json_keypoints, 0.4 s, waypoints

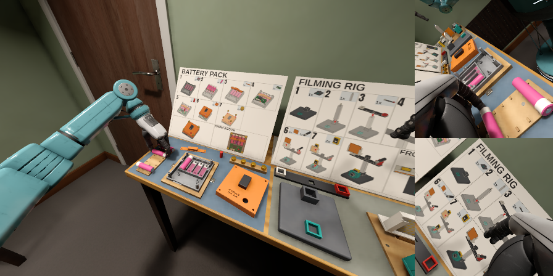R 536 -353 191, 0 0 -100, 100 0 0, 96, tips 15 -12 123, 21 106 124, 4 106 125. L 601 267 25, 0 0 -100, 23 97 0, 40, tips 15 -8 125, 15 -82 125, 6 -44 70. Base. Head 12 36. Camera 257 18 363, 80 16 -58, 20 -98 0
{"right": {"points": [535.5, -353.2, 311.2, 477.7, -353.2, 191.1, 593.7, -353.3, 191.3], "thumb": [15.0, -12.0, 123.1], "index": [21.2, 105.6, 124.3], "middle": [4.0, 106.3, 125.3]}, "left": {"points": [601.0, 266.3, 145.4, 608.2, 295.8, 25.5, 594.4, 237.3, 25.3], "thumb": [15.1, -7.9, 124.6], "index": [15.0, -82.3, 125.3], "middle": [6.5, -43.7, 70.1]}, "base": [0.0, 0.0, 0.000], "head": [0.201, 0.620]}

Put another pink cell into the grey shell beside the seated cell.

{"right": {"points": [536.4, -353.4, 311.1, 478.4, -353.4, 191.1, 594.4, -353.4, 191.1]}, "left": {"points": [600.9, 266.3, 151.5, 606.5, 288.6, 31.5, 596.1, 244.4, 31.4], "thumb": [16.1, -24.8, 123.6], "index": [16.1, -67.2, 123.5], "middle": [6.5, -43.7, 65.7]}, "base": [0.0, -0.3, 0.000], "head": [0.203, 0.621]}
